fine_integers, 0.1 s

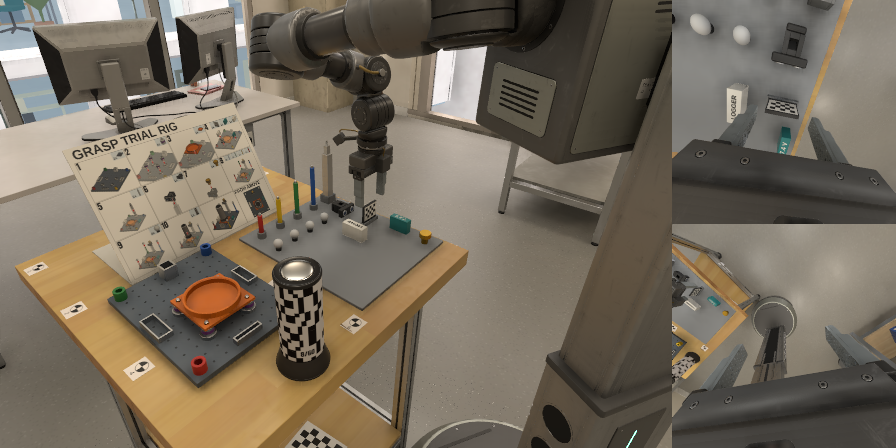R 330 -202 489, 0 0 -100, 0 -100 0, 110. L 454 202 83, 0 0 -100, 48 -88 0, 72. Base. Camera -428 604 601, 80 -28 -53, -34 -94 -1
32982,-20152,48905,-31393,0,-31,11000,45412,20208,8293,30415,7721,-15,7200,0,0,0

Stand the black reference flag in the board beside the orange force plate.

32984,-20177,48900,-31392,0,-58,11000,45371,20218,7932,30410,7716,-12,7200,1,3,-4
